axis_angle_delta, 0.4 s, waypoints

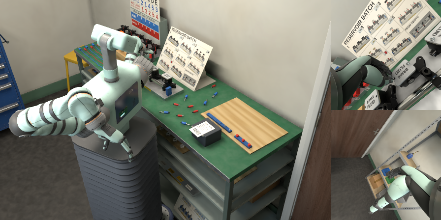R 353 -433 505, 0 0 -100, 100 0 0, 81, tips 13 -10 103, 18 89 104, 3 90 105. L -204 667 131, -2 2 -100, -39 -92 -1, 3, tips 12 -32 105, 20 -49 105, 6 -46 105. Base. Camera 901 -1059 1284, -40 69 -60, 88 48 -4

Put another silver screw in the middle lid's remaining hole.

right position: 0.0 0.0 0.0
left position: 0.0 0.0 -0.6; rotation: -0.52 -0.20 0.83 0.3; gripper: 0.1; thumb: 0.0 -0.2 -0.1; index: 0.0 0.1 0.0; middle: 0.0 0.0 0.0
base: 0.0 0.0 0.0
